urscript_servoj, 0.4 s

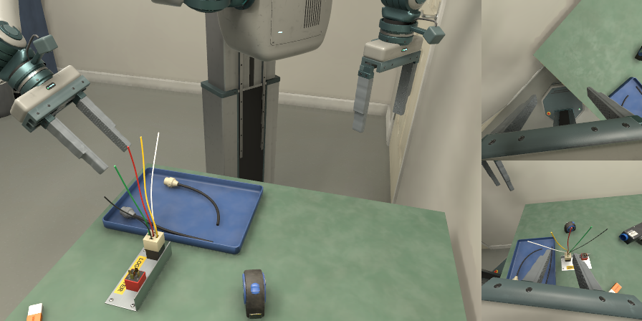R joints 81 134 -98 120 133 -51 -60, 252 -576 233, 56 43 -71, 46 -87 -16, 56. L joints 127 -1 -127 116 -63 45 -87, 439 -49 230, 0 0 -100, 0 -100 0, 128. Torso joints 759. Camera 903 -774 618, -68 51 -53, 60 80 0
servoj([1.4083, 2.3345, -1.7181, 2.0871, 2.3215, -0.8972, -1.0516]) # right
rq_move(143) # right
servoj([2.2181, -0.0222, -2.2156, 2.0281, -1.0945, 0.7854, -1.5151]) # left
rq_move(0) # left
set_torso([0.759])

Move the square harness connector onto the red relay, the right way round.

servoj([1.8528, 2.3464, -2.1504, 1.8547, 2.4262, -0.9628, -1.5345]) # right
servoj([2.2177, -0.0224, -2.2159, 2.0274, -1.0939, 0.7865, -1.5158]) # left
